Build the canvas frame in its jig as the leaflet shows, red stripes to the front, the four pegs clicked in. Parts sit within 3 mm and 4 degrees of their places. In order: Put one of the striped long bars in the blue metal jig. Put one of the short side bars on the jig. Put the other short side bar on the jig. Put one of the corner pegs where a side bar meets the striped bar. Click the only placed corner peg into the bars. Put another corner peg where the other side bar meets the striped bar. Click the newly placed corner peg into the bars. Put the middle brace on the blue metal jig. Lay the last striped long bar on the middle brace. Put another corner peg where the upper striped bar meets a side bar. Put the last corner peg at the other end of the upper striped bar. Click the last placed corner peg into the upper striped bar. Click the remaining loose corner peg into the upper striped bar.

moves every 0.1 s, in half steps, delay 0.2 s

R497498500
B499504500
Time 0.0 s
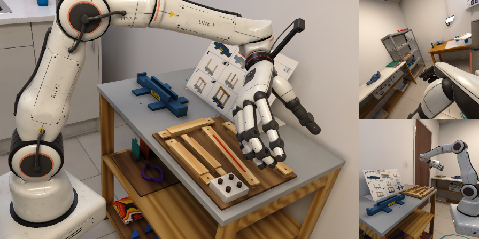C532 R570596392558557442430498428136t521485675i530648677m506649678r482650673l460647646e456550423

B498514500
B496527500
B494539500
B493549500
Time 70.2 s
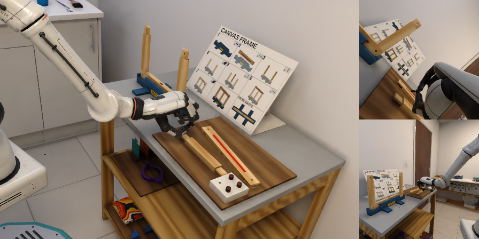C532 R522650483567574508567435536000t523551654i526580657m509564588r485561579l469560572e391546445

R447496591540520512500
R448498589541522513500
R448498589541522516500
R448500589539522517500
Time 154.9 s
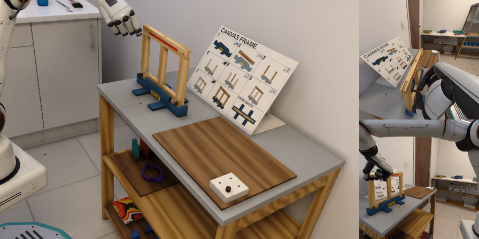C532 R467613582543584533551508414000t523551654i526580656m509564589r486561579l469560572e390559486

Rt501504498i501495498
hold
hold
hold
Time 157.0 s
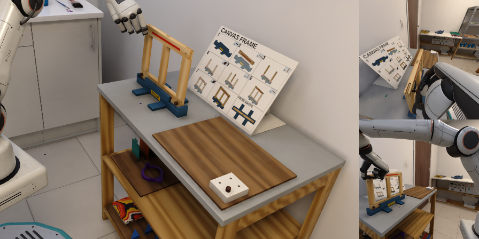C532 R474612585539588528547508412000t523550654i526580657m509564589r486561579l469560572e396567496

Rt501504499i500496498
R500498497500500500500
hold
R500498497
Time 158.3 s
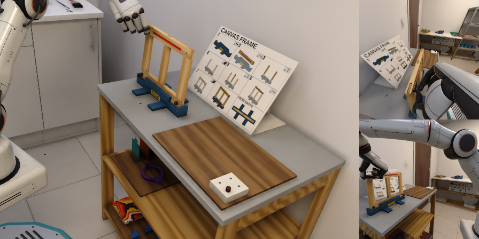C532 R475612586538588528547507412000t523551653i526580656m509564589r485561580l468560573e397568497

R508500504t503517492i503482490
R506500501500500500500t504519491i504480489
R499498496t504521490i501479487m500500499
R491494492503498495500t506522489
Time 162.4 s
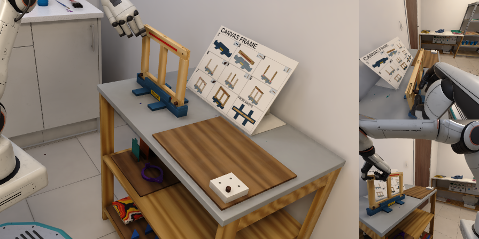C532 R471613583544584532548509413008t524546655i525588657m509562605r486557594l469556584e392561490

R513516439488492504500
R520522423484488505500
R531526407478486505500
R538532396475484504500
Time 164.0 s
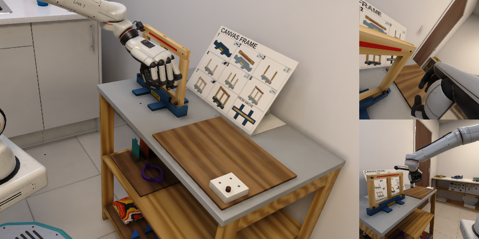C532 R502636503523596482586471458009t524545655i525589657m509562605r486557594l469556584e389547453

R560520399464476506500
R563520399464476506500
R563518399465476505500
R560518402464476503500
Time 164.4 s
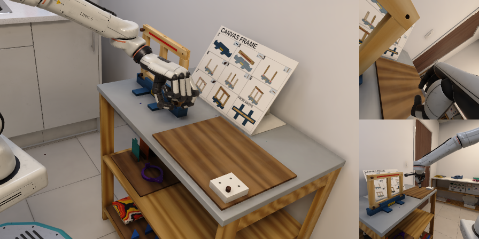C532 R516641480522590462594469483009t524545655i525589657m509562605r486557594l469556584e393547451

R560518402464476503500
R561520400465476505500
R561520400465474505500
R560520399464474506500
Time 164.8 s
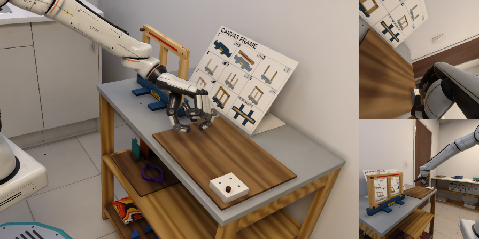C532 R528645460526580446596473505009t524545655i525589657m509562605r486557594l469556584e397548450

R557520401465476505500
R554522404467476503500
R547522412472478504500
R537518425477482503500
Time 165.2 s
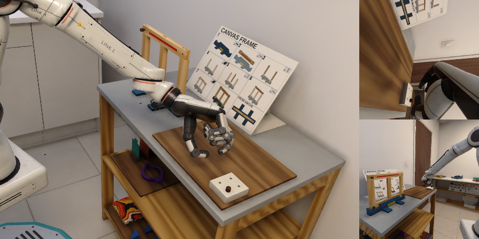C532 R543650434534564431594485531009t524545655i525589657m509562606r486557594l469556584e408551447

R525512445481488502500
R515508465488492502500
R509502483494494499500
hold
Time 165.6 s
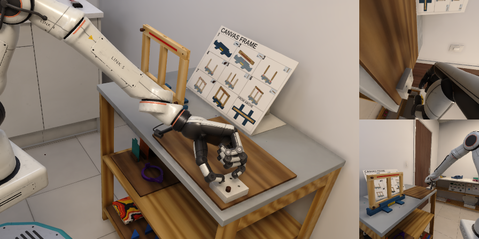C532 R551654419539555426590495544009t524545655i525589657m509562606r486557594l469556584e414553443

hold
hold
hold
hold
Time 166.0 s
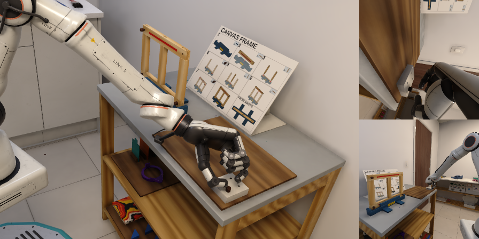C532 R552654418541554426589495546009t524545655i525589657m509562606r486557594l469556584e414553443

R497498502
hold
hold
hold
hold
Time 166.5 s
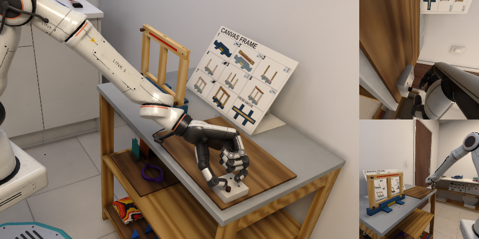C532 R551654418541553426589495546009t524545655i525589657m509562606r486557594l469556584e414553443

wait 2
R498510501
R500522503
R501528502
R500524500
R497518500
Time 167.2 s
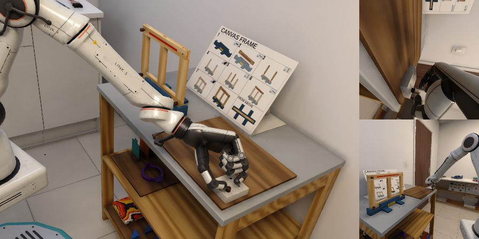C532 R552658419541554426589495545009t524545655i525589657m509562606r486557594l469556584e417554443

R497512500
R498506501
hold
hold
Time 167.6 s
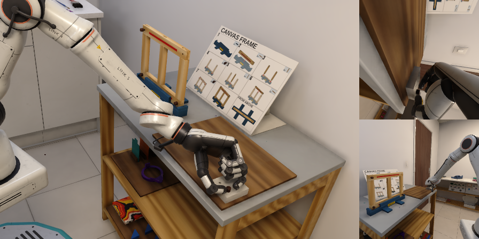C532 R552661419541553426589495546009t523545654i525589657m509562606r486557594l469556584e419555444

Rt502503501i500497500
Rt502505501i500494500
Rt502505500
Ri500494500
Rt502503500i501494500
Ri501494499
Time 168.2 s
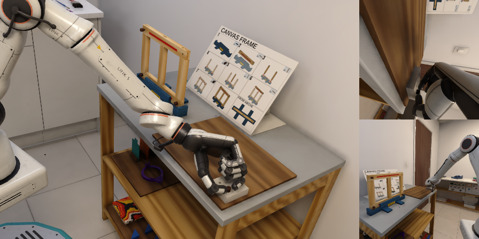C532 R552661419541553426589495546004t522548655i525585657m509561605r486557594l469556584e419555444

Rt502498500i501493499
Rt501500500i500498499
Rt502503499i501496498m500500499r500500499l501500499
Rt502507497i501494496m500500496r500500496l501501496
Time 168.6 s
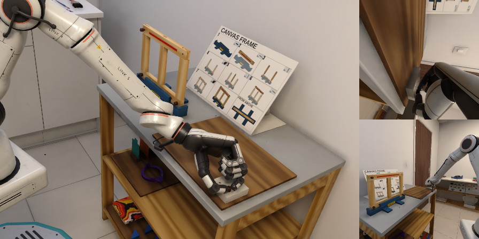C532 R552661419541553426589494546001t523549655i526581658m509561605r486557594l469556584e419555444

Rt502508497i501492496m500500495
Rm500500495r500500496l501501496
R497502500m500500495r500500496l501501497
Rm500500496r500500496l501501497
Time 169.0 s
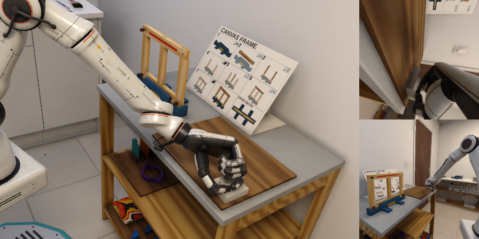C532 R552661419541553426589494546000t523550654i526580657m509562602r486557591l470556581e419555444

Rt502507497m500500496r500501496l500501497
R497500500t502509497i502492496m500500496r500501496l500500497
R497492500t502511496i502490495m500500496r499501496l500501497
R497482500m500500496r499501496l500501497
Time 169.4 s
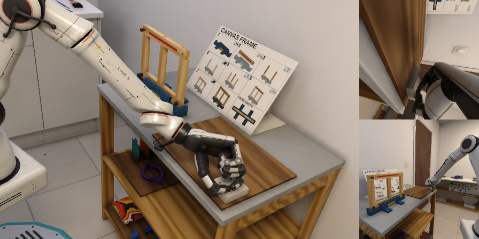C532 R552661419541553426589495546000t523550654i526580657m509562596r486557585l470558577e419555443

R497468500t502509496m500501496l500501497
R497462502500502500500t501505498i501494498r500502498l500501498
R494464512504506499500t501504498i501495498m500502498r500502498
R488466527510508497500
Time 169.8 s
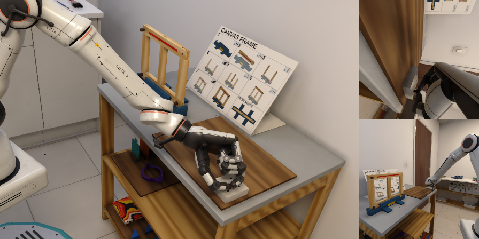C532 R552657419541553426589495545000t524551654i526580657m509562590r486558581l469559573e415554443

R481464543518512494500r499502499
R473460560525518493500t501505498
R464458577532524492500t501506498i501493497
R458458592541528491500t501508497i501492496
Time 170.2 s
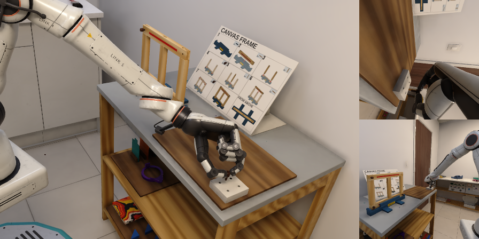C532 R548649426537560429592487538001t524550654i526580657m509564589r486561580l469560572e409551446

R455458597544530491500t501509497i501491496
R453458598545532492500t502510496i502491495
R451458600548534493500t502511495i502490494
R451458600549534492500i502489494
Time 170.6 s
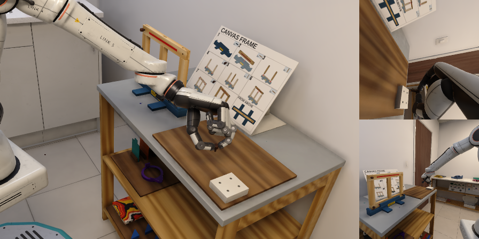C532 R539641446529577443595473512000t524550654i526580657m509564589r485561580l469560572e399548448

R453458598549534492500i502489495
R453458598549534492500
R453458598551534493500
R453458596551534493500
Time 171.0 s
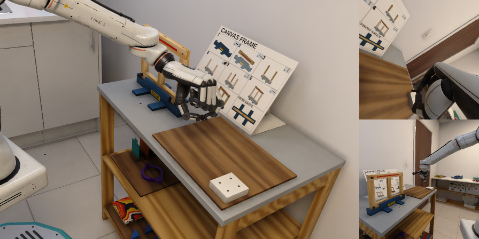C532 R530634466525590464593467481000t524551654i526579657m509564589r485561580l469560572e394547449

R455458594551534490500
R453460596551534490500
R450460595551534493500
R452462594551534493500
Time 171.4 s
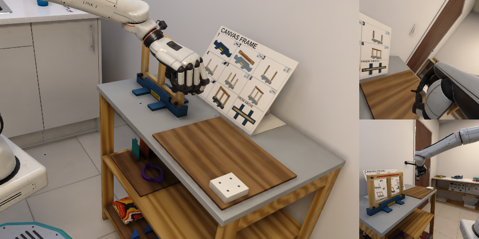C532 R518624492528596497579476443000t524551654i527579657m509564589r485561580l469560572e389546450

R457466590548530493500
R463470583541528493500
R472476568535522495500
R483484552526516497500
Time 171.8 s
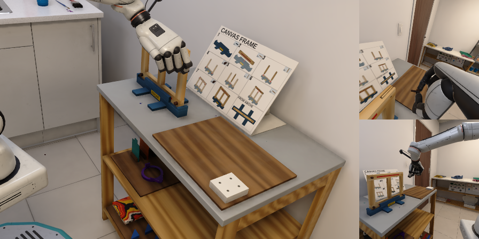C532 R509616514537590523561496421000t524551654i527579657m509564589r485561580l469560572e387546451

R493492533517510499500
R501496520
R502498506503500500500
Rt501509496i501491495
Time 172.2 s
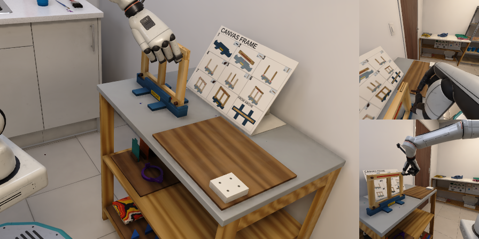C532 R506613525542584533551508414000t524551654i527579657m509564589r485561580l469560572e388547453

Rt501506497i500494497r500501499
Rt501505498i500495498
hold
hold
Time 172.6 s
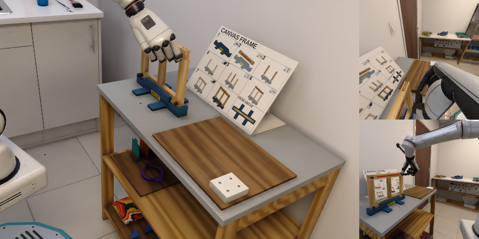C532 R506613525542584534551508415000t524550654i526579657m509564589r485561579l469560572e388547453

hold
hold
R500500497
hold
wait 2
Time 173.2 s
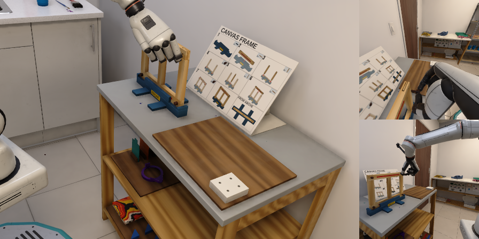C532 R506613525542584534551508415000t524550654i526580657m509564589r486562579l469560572e388547453

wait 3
R507498502502508499500
R513498507502514499500
R517498512498510501500
R520498512498504504500t501507497i501493496
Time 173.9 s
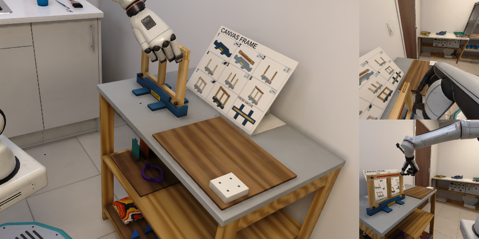C532 R508613526544584532547509412000t524550654i526580657m509564589r486562579l469560572e390547456

R521494511496500508500t501509497i501492496
R519494511495500509500t502510496i502491495
R511496507497500505500t501508496i501492496
Rt502509496i502491496
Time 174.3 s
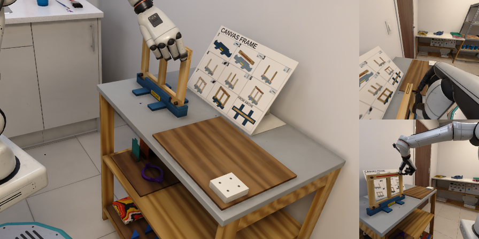C532 R512612529540587528545508411000t523550654i526579657m509564589r486562579l469560572e396550462

Rt502510496i502490495
Rt501507498i501494497
Rt501505498i501495498
hold
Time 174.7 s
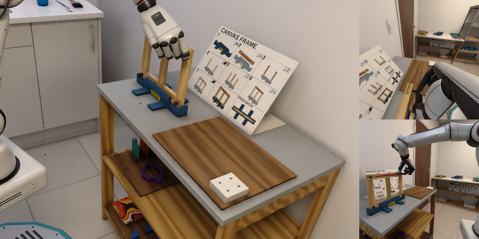C532 R512612529540587528545508411000t523550654i526579657m509564589r486562579l469560572e397550463

hold
R500498500t501508497i501492496m500500501r500499501
R503498500t502511495i502489494
R504498502498500501500
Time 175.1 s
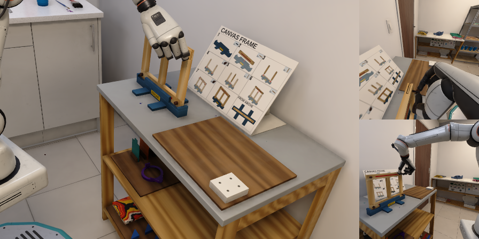C532 R512612529540587528545508411000t523550654i526580657m509564589r486562579l469560572e397550462

R504498502t502512495i502489494r500501499
R505498503t502513495i502488494m500500499
R507498505
R508498507498500501500t502514494i502486493
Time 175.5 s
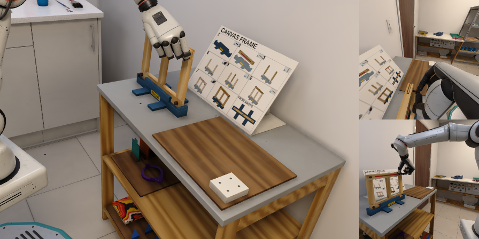C532 R513612530539588527545508411000t523551654i526579657m509564590r486561580l469559572e398550464

R507500505t503516492i502484491
R504500502t504518491i503482490
R499500498502498499500t504520490i504480488
R487500490503500495500t505522488i505478486
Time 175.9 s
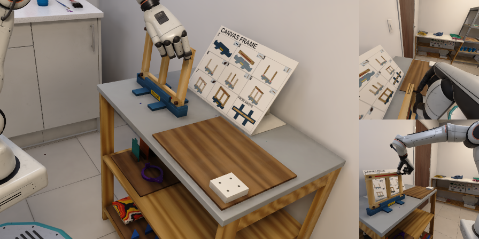C532 R515612531539588526544507411000t523552654i526580657m509564589r486561579l469559572e400551465

R479500483507500492500t505523488i501477486
R475500481507500492500t505522489i503479487
R476500483505500491500t505518492i504483490m500501499r499501498l500501499
R486500488t504515493i503485492
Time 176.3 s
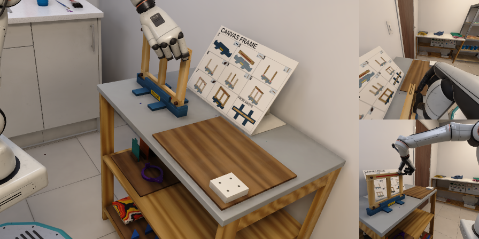C532 R511613528543585530545509411000t522552654i526579657m509564589r486561579l469559572e395549460

R495500494502500499500l500500499
Rr500500501l501499500
R499498498t503512495i501488494r500501500
Rt503511495r500500501
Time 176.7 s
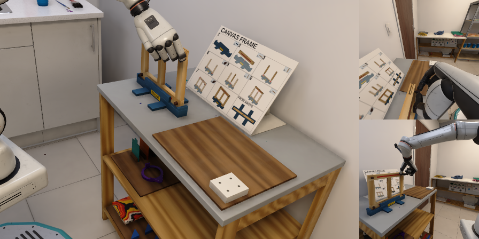C532 R510613527545583531545509411000t523552654i527579657m509565588r485562578l468560571e392548458

Ri501489494
Rm500499501
hold
hold
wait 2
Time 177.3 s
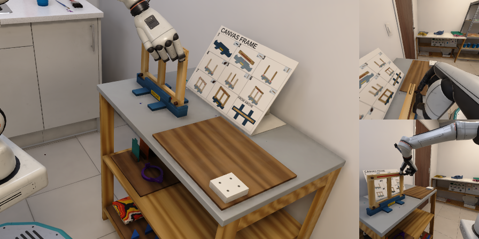C532 R510613527545584531545509411000t523551654i526579657m509564589r486562579l469559571e392548458

R504498502
R508498504t503509497i502491496
Rt501503499i501497499
Rt500499500i500501500
R499498498
Rt500498499i499502499
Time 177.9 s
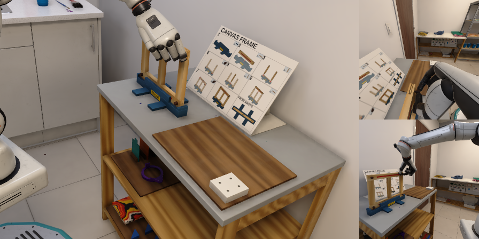C532 R511613528545584531545509411000t523551654i526580658m509564589r486562579l469559571e393548459

Rt500498499
Rt500494500i499507499m500499502r500499502l500499502
Rt501495500m500499508r500500505l501496504
Rt501498501m500497511r500498505l500499506
Rt501501501i500501500m500498510r500497509l502497505
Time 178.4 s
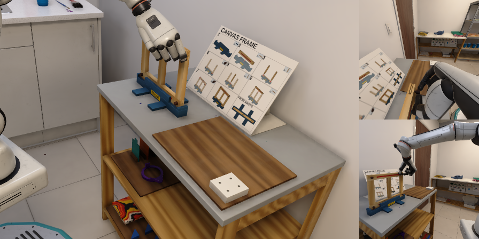C532 R511613528545584531545509411008t523545654i525586657m509563590r486561580l468559573e393548459

Rm500500508r500498506l501499508
Ri500499500m500500503r500501505
Rm500501503r500500503l500501504
Rm500501502l501500502
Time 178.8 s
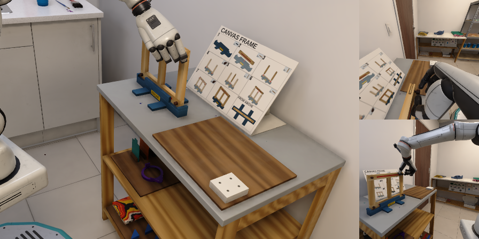C532 R511613528545584531545509411009t524545655i525588657m509561603r486558589l470555581e393548459

Rr500499502
Rr500499502
R496498495
R492498493r500499501
R487498490
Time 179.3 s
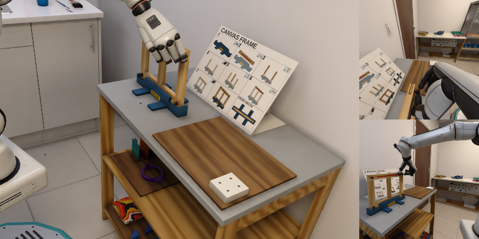C532 R511613528545584531545509411009t524545655i525588657m509562605r486558593l470555584e393548459

R483498488
R483492488497492502500
R487486490494484505500t501497500i500502500
R493476491491472507500t500492500i499508500
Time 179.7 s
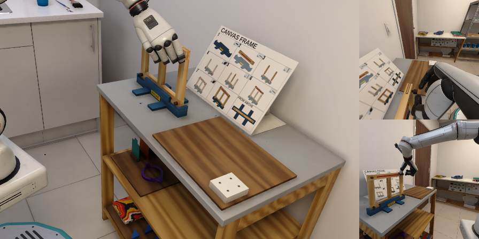C532 R508612526545584531546509412008t524545655i525588657m509562605r486557594l470555584e390547456

R496472495485462510500t499487499i498513499
R500468497480454511500
R504470502478448507500t499494500
R508474504477446506500
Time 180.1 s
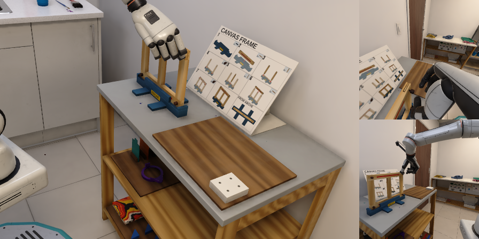C532 R506609525534588533562505422020t524538655i524596657m509562605r486557594l470555584e388546452

R511480507475444504500
R510486510474446503500
R510492510473446501500
R509494511473446498500
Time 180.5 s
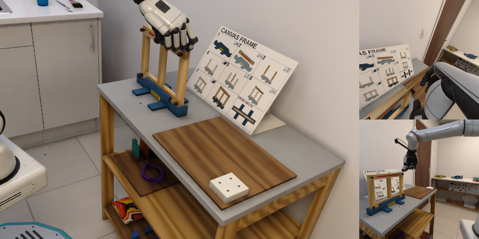C532 R507603526515596524590497458029t523532655i523601656m509562605r486557594l470555584e388546451

R510496513473446495500
R510498513474446493500
R509500511474446493500
R506500511473446491500
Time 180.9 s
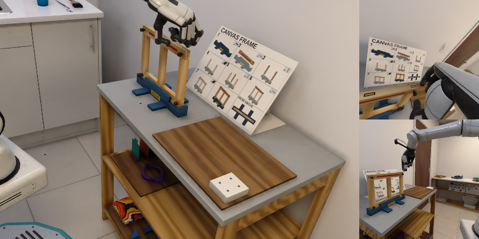C532 R509603528509599507600491499029t523532655i523601656m509562605r486557594l470555584e390547452

R506498511474448490500
R505496509479454489500
R503494508481460489500
R501496504485472491500
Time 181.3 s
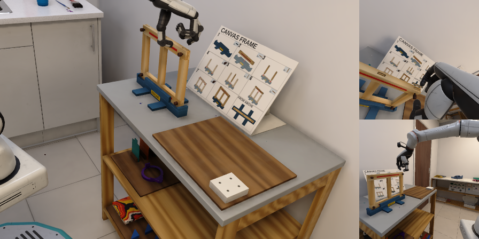C532 R511603530515599493593489536029t523532655i523601656m509562605r486557594l470555584e391547452

R501496502492482493500
R500498500498492497500
R499498498
hold
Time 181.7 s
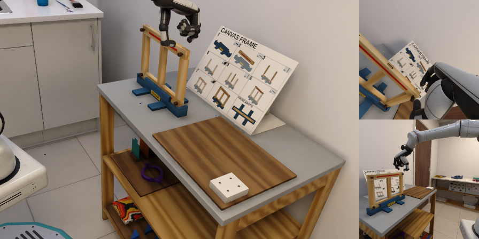C532 R512602531524596485580488558029t523532655i523601656m509562605r486557594l470555584e391547452

hold
hold
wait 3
R502512496
R506528495
